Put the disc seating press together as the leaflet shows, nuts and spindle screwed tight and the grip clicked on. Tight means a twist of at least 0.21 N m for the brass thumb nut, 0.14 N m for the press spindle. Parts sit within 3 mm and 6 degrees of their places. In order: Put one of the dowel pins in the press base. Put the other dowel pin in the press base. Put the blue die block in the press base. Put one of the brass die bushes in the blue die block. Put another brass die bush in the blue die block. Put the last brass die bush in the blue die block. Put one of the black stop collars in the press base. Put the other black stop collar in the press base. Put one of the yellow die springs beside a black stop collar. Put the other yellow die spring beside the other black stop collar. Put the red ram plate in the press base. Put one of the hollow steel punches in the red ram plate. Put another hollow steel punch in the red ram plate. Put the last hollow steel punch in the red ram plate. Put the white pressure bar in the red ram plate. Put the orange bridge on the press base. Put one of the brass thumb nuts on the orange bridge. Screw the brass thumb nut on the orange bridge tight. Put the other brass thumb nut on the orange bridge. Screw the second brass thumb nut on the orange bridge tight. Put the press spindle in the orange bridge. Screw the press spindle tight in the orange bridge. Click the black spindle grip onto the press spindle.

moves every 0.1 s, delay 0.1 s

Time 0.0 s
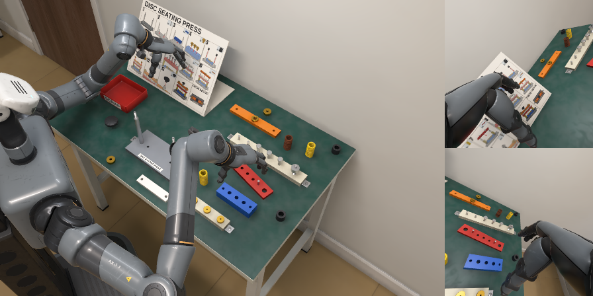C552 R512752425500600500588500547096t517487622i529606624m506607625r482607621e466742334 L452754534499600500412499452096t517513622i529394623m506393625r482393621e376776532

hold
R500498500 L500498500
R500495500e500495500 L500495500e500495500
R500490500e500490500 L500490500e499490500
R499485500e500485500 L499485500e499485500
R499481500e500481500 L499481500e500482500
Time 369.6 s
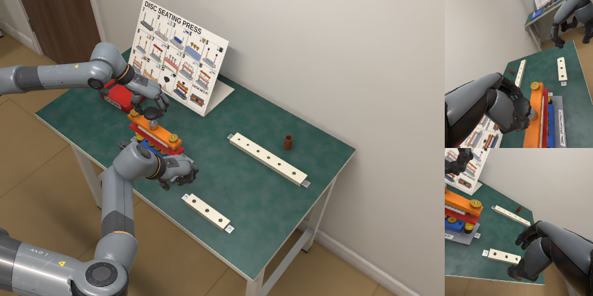C552 R468757420501600500585499552047t516515624i526578625m506578625r487540566e446689317 L444750480499600500400499503041t516483623i526425625m506425624r487458557e332713472

hold
L500500500
hold
hold
hold
L499501501
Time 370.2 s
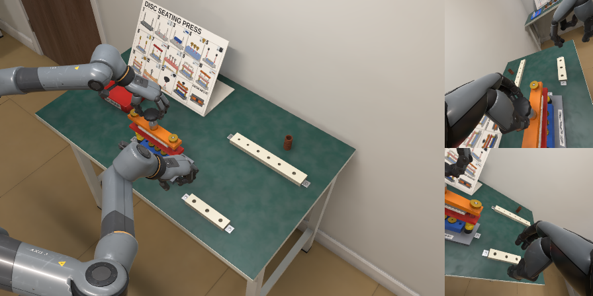C552 R468757420501600500585499552047t516515624i526578625m506578625r487540566e446689317 L444750480499600500400499503041t516483623i526425625m506425624r487458557e332713472

L499503501499499500500
L500504501
L500504500
L500504500
L500504500
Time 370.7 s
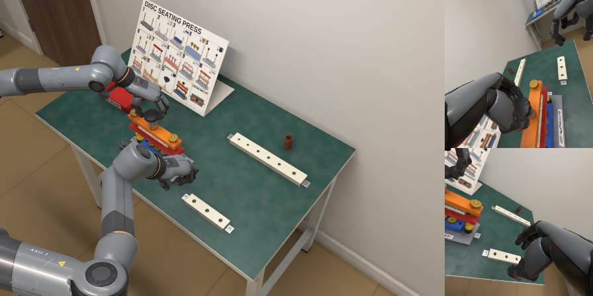C552 R468757420501600500585499552047t516515624i526578625m506578625r487540566e446689317 L444752480499600499400499502041t516483623i526425625m506425624r487458557e332714471

L500503500
L499503500
hold
hold
L500499500
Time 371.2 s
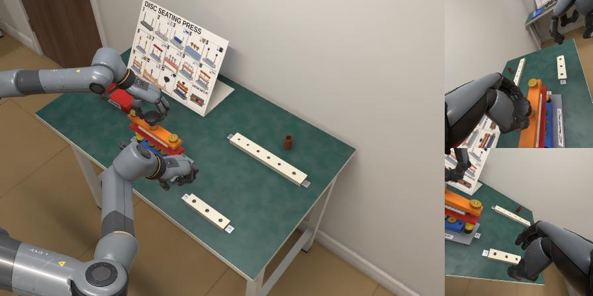C552 R468757420501600500585499552047t516515624i526578625m506578625r487540566e446689317 L444753480499600499400499502041t516483623i526425625m506425624r487458557e332714471

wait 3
L500502500
L500504500t504476495r500499499
L500504500499501500500
hold
L500500500
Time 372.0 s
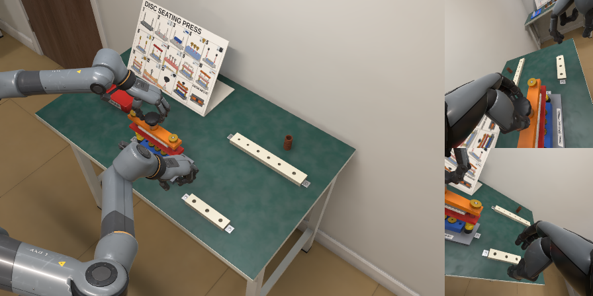C552 R468757420501600500585499552047t516515624i526578625m506578625r487540566e446689317 L444755480499600499400499503041t518483623i526425625m506425624r486457556e332715471

L500501499
hold
hold
Lt502471493i499515497m500513496r500500501
L500502500t503464489i499519495m500517495
L500505500t503463488m500518494
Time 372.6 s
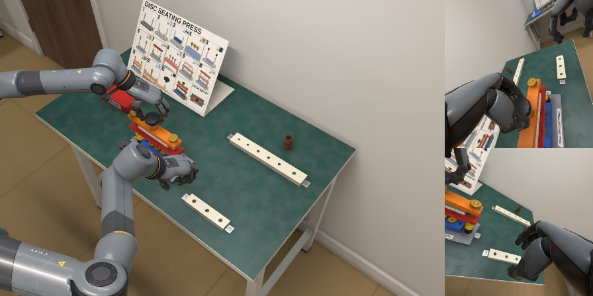C552 R468757420501600500585499552047t516515624i526578625m506578625r487540566e446689317 L444755480499600499400499503041t517483623i526425625m506425624r486457556e332715471

L499508500t504462488i498521495m500519494
L499511500
L500514500t504462488
L500515500
L500515500
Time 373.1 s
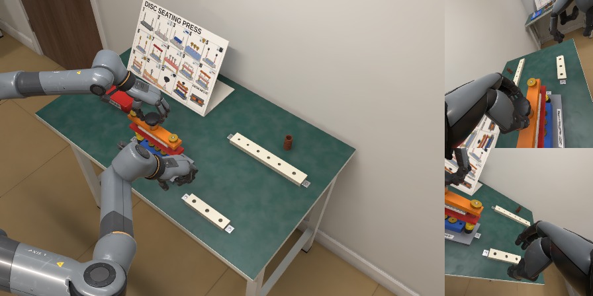C552 R468757420501600501585499552047t516515624i526578625m506578625r487540566e446689317 L444756480500600499400500503040t516482623i526426625m506426624r486457557e332715470

L500515500
L500516500
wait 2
L500510500
L500504500
L500500500
